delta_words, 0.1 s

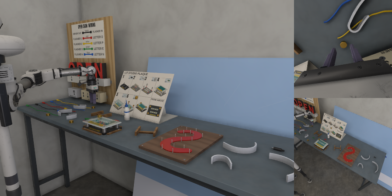R -395 356 1608, 1 100 -1, -58 1 82, 44. Base. Camera 406, 0 21 98, 100 2 0

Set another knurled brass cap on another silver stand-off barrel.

R down 14 tipaway 0 B500500500
